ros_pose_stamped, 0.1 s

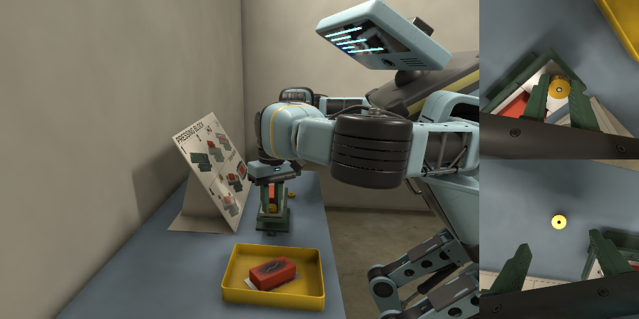R 444 -16 906, 0 0 -100, -46 89 0, 72. L 479 228 886, 1 0 -100, 78 62 1, 24. Base. Camera 387 916 1229, 23 -93 -30, -97 -23 -3
right_pose: {position: {x: 0.4443, y: -0.0161, z: 0.9063}, orientation: {x: -0.236, y: 0.972, z: 0.000, w: 0.001}}
right_gripper: {position: 0.0721}
left_pose: {position: {x: 0.4793, y: 0.2284, z: 0.8858}, orientation: {x: 0.435, y: 0.900, z: 0.002, w: 0.003}}
left_gripper: {position: 0.0244}
base: {forward: 0.0000, left: 0.0000, turn_left: 0.000}

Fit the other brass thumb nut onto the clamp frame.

right_pose: {position: {x: 0.4443, y: -0.0161, z: 0.8963}, orientation: {x: -0.262, y: 0.965, z: 0.000, w: 0.001}}
right_gripper: {position: 0.0421}
left_pose: {position: {x: 0.4785, y: 0.2290, z: 0.8858}, orientation: {x: 0.435, y: 0.900, z: 0.002, w: 0.003}}
left_gripper: {position: 0.0424}
